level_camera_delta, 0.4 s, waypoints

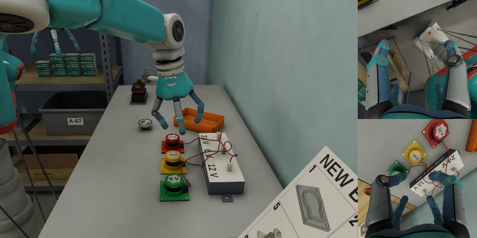R 7 283 562, 18 98 4, 98 -18 7, 63, tips 0 -38 123, 39 0 123, 0 39 123, -39 0 123. L -431 187 926, 0 100 0, 49 0 -87, 126, tips 0 73 123, 73 0 123, 0 -73 123, -73 0 123. Base. Camera 441, 0 44 90, 100 -1 0

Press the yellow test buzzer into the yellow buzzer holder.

R482566531495500520485t500508500i492500500m500492500r508500500 B500500500
